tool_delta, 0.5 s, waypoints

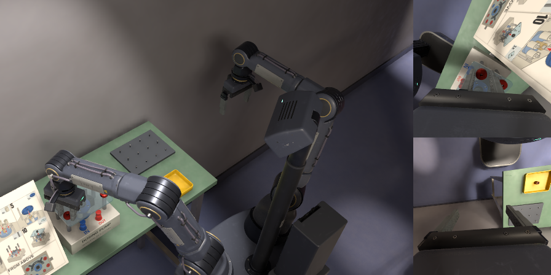R 253 1223 1398, 0 100 0, -74 0 -67, 110. L -261 1334 951, 0 100 0, -94 0 33, 32. Base. Camera 1479, 9 71 70, 99 -12 0

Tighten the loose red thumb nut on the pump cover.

L500500500500500366500 B500500500
